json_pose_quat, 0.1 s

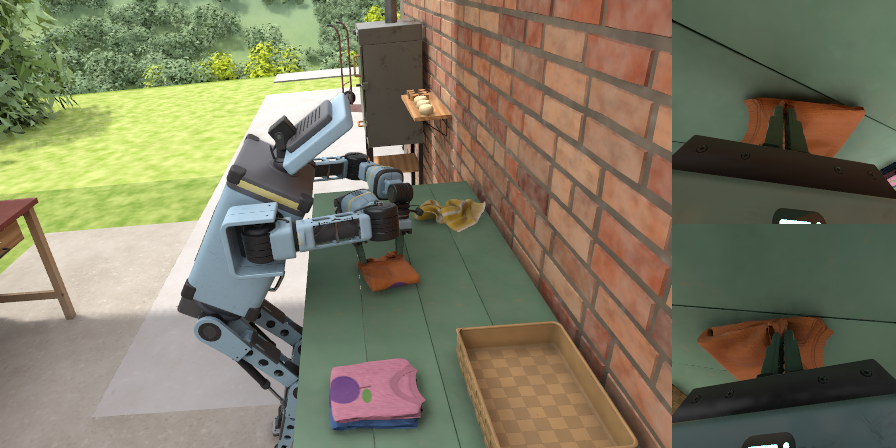R 346 62 822, 19 -16 -97, -21 96 -20, 4. L 479 99 824, -8 -23 -97, 26 -95 20, 5. Base. Camera 308 -1426 1717, -3 89 -45, 100 -2 -9
{"right": {"position": [0.346, 0.062, 0.822], "rotation": [0.085, -0.117, 0.985, -0.093], "gripper": 0.004}, "left": {"position": [0.479, 0.099, 0.824], "rotation": [0.108, 0.985, 0.125, -0.053], "gripper": 0.005}, "base": [0.000, 0.000, 0.000]}

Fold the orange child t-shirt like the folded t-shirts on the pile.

{"right": {"gripper": 0.020}, "left": {"position": [0.479, 0.099, 0.825], "gripper": 0.020}}
